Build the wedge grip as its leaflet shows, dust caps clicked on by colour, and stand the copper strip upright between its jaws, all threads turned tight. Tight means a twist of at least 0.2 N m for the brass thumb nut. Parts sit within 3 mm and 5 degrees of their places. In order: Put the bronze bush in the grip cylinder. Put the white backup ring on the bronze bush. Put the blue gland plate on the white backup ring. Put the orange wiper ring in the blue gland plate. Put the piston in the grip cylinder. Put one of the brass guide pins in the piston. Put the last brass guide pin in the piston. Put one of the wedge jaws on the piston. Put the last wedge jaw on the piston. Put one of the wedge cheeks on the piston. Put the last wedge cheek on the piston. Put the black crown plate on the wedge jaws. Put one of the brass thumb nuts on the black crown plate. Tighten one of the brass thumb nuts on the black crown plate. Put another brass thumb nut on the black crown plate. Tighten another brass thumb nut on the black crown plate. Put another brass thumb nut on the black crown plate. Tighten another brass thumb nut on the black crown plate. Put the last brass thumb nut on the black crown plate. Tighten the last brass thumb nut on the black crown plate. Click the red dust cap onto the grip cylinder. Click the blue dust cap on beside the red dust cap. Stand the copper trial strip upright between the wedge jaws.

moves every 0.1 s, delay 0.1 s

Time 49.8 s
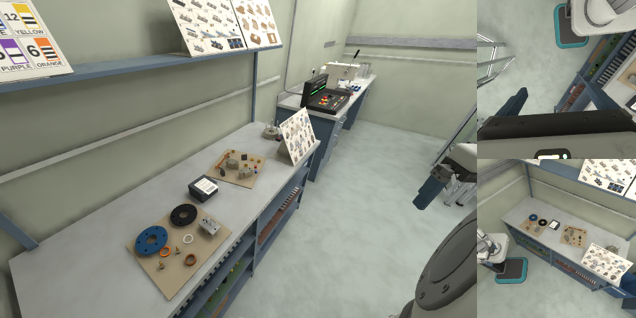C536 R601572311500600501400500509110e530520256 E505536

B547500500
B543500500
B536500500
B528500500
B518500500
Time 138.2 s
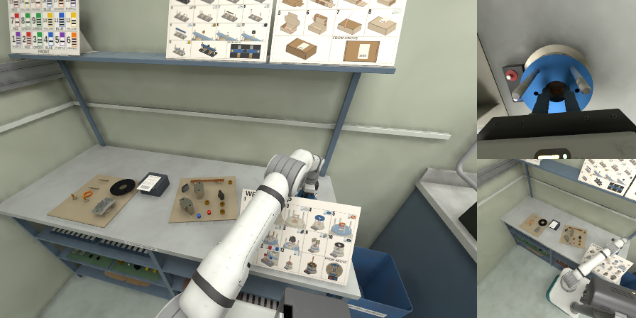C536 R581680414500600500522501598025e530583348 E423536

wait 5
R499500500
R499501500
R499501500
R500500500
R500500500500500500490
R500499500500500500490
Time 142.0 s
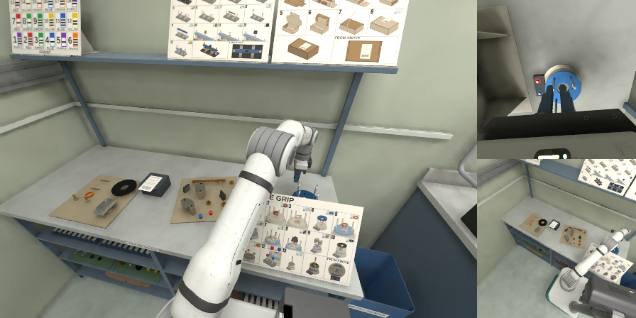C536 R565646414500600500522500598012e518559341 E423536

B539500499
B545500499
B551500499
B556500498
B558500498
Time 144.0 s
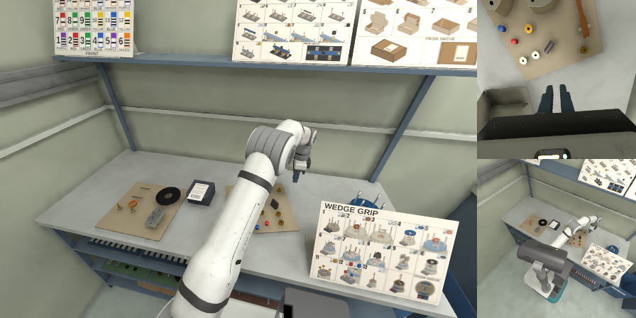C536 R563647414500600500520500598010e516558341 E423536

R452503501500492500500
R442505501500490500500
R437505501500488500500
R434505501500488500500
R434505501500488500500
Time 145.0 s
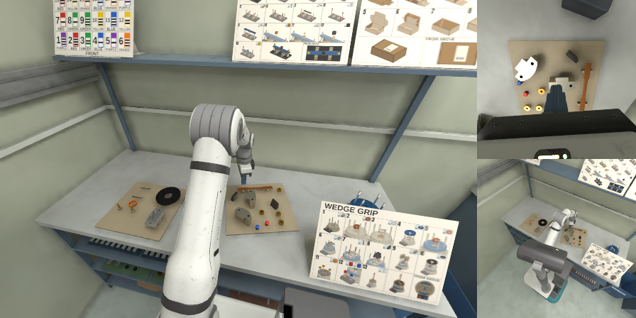C536 R501652415500600500481500598000e488544339 E423536

R434506501500488501500
R435506501500488501500
R435506501500488501500
R435506500500488500500
R435506501500488500500
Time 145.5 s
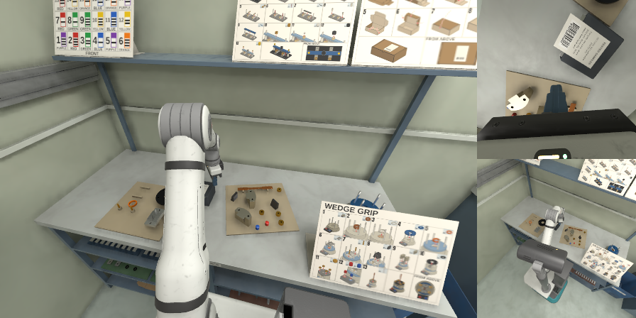C536 R463656415500600500458500591000e468544340 E423536

R435506501500488501500
R435506501500488501500
R435506501500488501500
R434505501500489500500
R434506501500489500500
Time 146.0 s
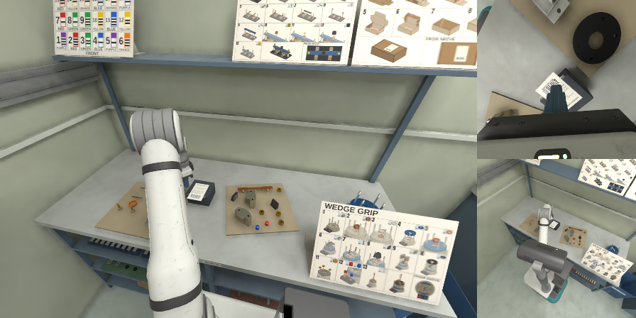C536 R432659416500600500441500581000e455548342 E423536

R435506501500488501500
R435506501500488501500
R435506501500488501500
R435506501500488501500
R435507501501488501500
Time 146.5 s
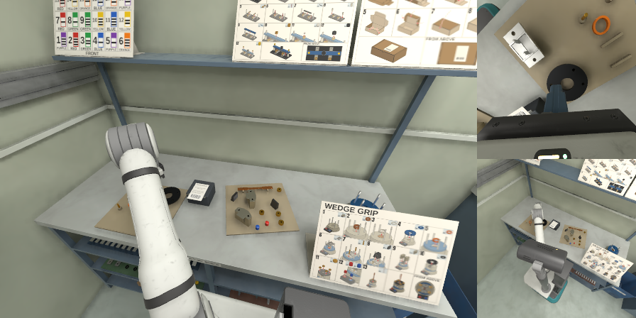C536 R394662416500600500424500565000e434560345 E423536

R435507501501488500500
R437508500500487500500
R444514501500488501500
R455523501500491501500
R469533501500495501500
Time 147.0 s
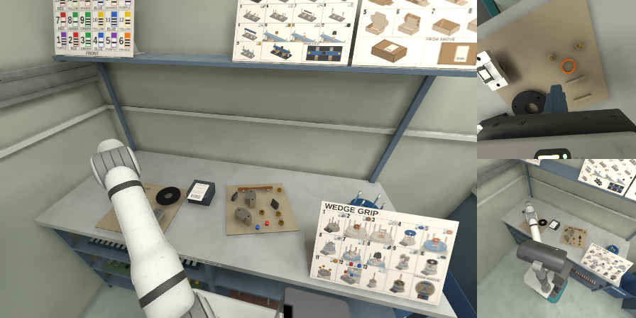C536 R366667416500600500413500549000e420575346 E423536

R481540500
R492534500
R498523500
R501511500
hold
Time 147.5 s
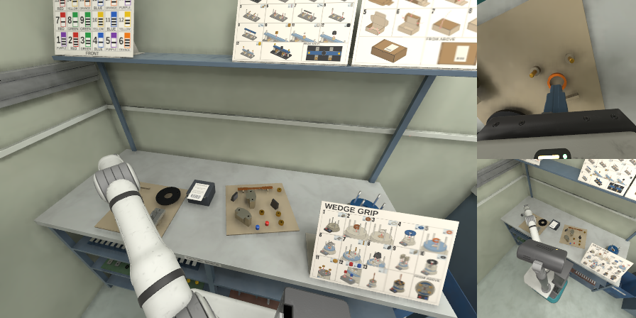C536 R359683416500600500411500546000e413591349 E423536

R500500501
hold
hold
R500508500
R500517500
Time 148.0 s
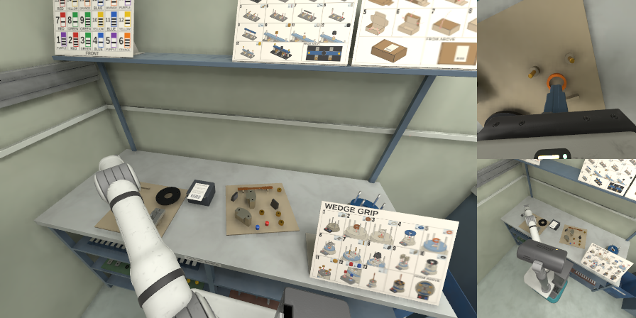C536 R359684417499600500411500546000e413592349 E423536

R500521500500500499500
R500517500
R500509499
hold
R500500500
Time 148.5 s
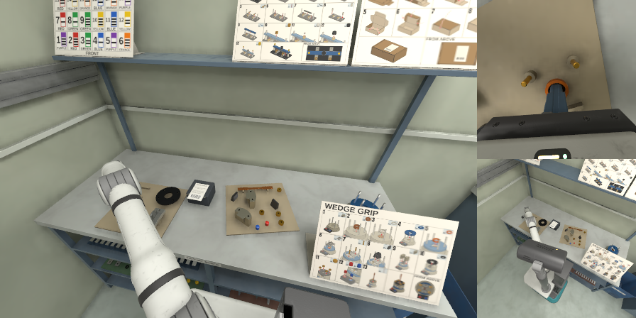C536 R359692416500600500411500546000e412597350 E423536

hold
R500500500500500500510
hold
hold
hold
R500498500500500500506
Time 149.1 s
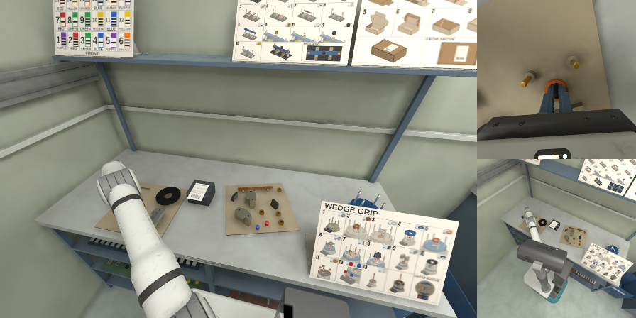C536 R358692417500600500411500546008e412597350 E423536

R500491500
R500481500
R500464500
R501449500
R504438500
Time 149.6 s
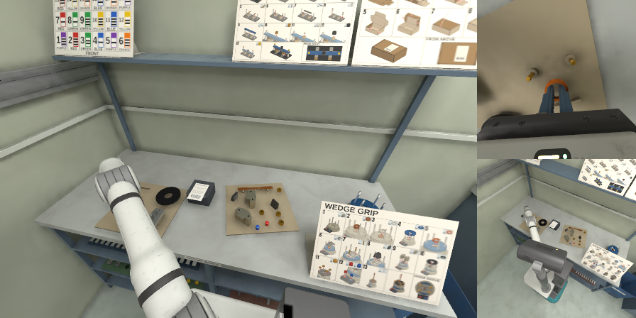C536 R359684416500600500411500546009e413592349 E423536

R510438500
R524448501500500500500
R537462502
R536478502
R525490501
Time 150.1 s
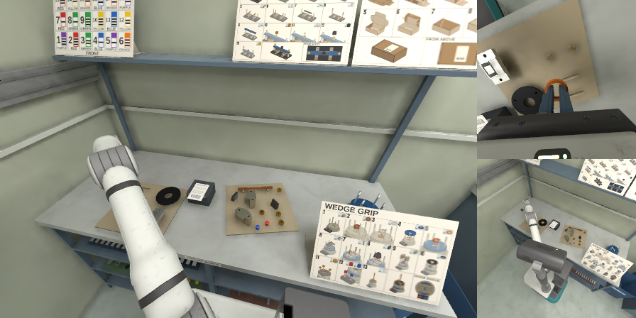C536 R368656417500600501411500546009e421572345 E423536

R511498501
hold
R501500500
hold
hold
hold
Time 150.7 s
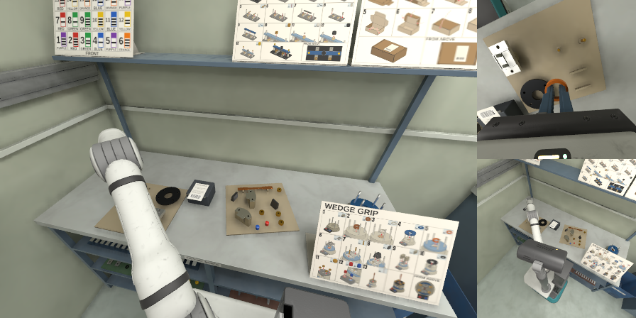C536 R374654417500600500411500546009e425567344 E423536

B498500500
B497500500
B495500500
B494500500
B493500500
B491500500
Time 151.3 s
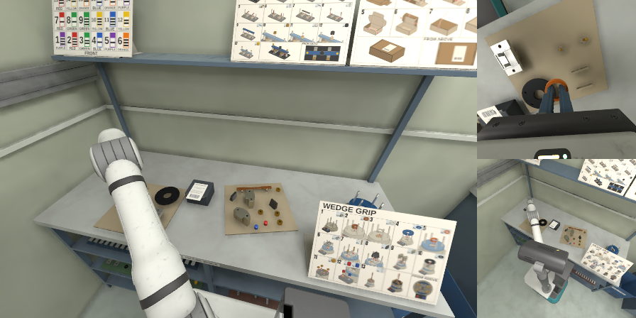C536 R374654417500600500411500546010e425567344 E423536

B490500501
B490500501
B490500501
B489500501
B489500501
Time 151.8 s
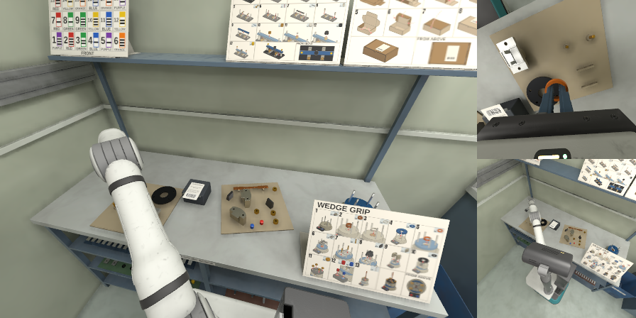C536 R374654417500600500411500546010e425567344 E423536

B490500501
B491500501
B492500501
B494500501
B495500501
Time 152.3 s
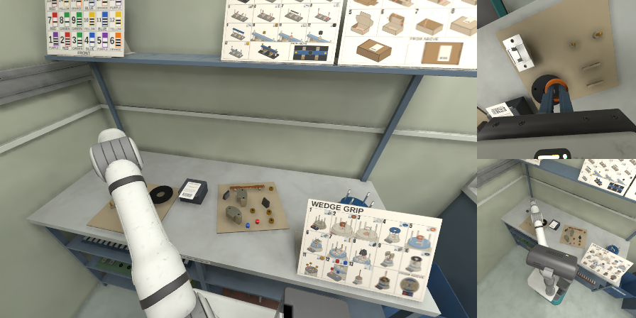C536 R374654417500600500411500546010e424567344 E423536

B496500501
hold
B496500501
B488500502
B477500502
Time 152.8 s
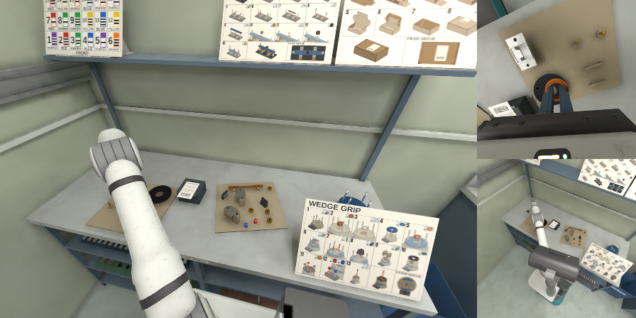C536 R375654417500600500411500546010e426567344 E423536

B466500502
B457500502
B451500502
B447500503
B446500503
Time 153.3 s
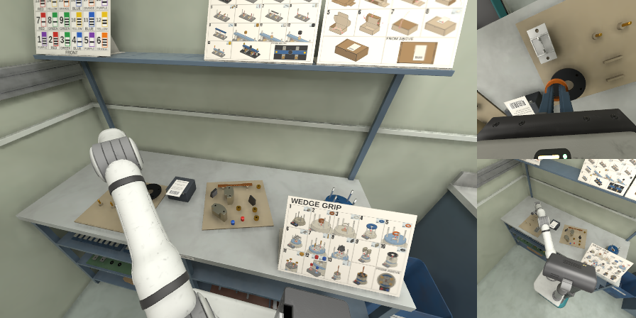C536 R374654417500600500411500546010e425567344 E423536

B449500503
B455500503
B463500504
B473500504
B485500504
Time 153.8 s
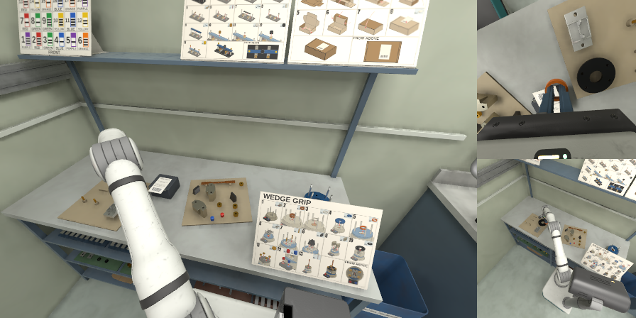C536 R374653417500600500411500546010e424567344 E423536

hold
hold
hold
hold
B500500500
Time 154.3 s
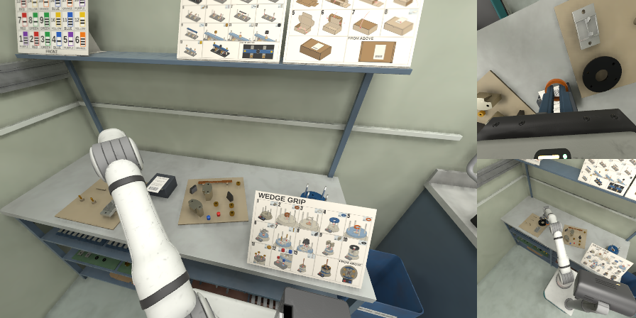C536 R374654417500600500411500546010e425567344 E423536

R504500500500501500500
R513500499500502500500
R527499499500504500500
R541499499500507500500
R554498499500509500500
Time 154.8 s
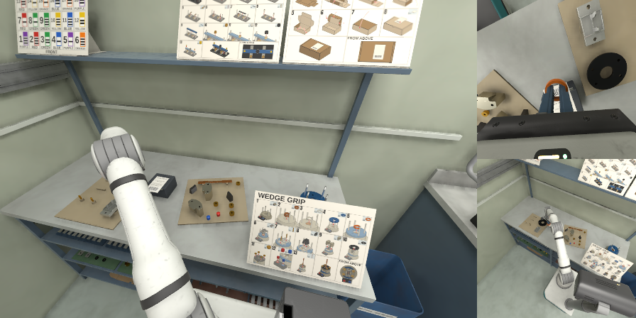C536 R380654417500600500413500549010e428564344 E423536

R563498499500511500500
R566499498500511500500
R567499498500511500500
R567499498500512500500
R567499498499512499500
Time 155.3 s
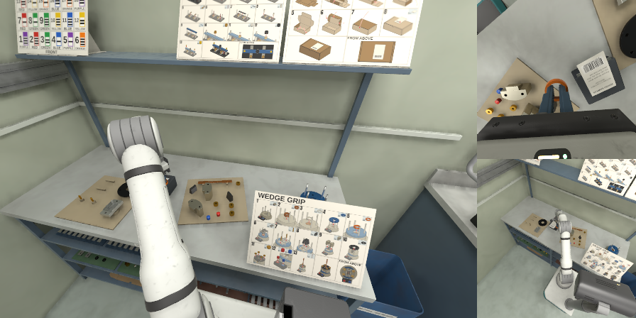C536 R412653416500600501423499564010e444551341 E423536

R567499498499511499500
R567499499500511500500
R567499499500512500500
R567499498500512499500
R567499498500511499500
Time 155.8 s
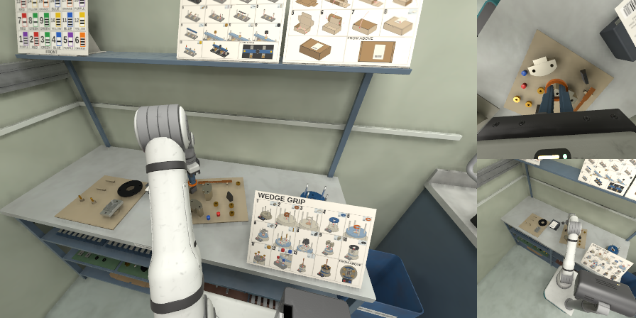C536 R447653416499600500439499579010e461544339 E423536

R567499498500511499500
R567499498500512500500
R566500499500512500500
R566500499500511499500
R567500498500511499500
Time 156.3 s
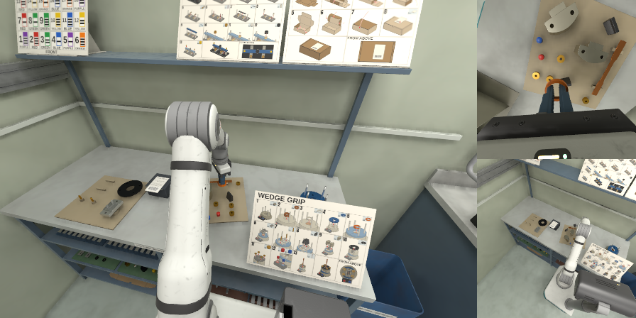C536 R482653415499600501457499590010e477542338 E423536

R567499498500512500500
R567499499500512500500
R567500499499511499500
R567500499499511499500
R567500498500511499500
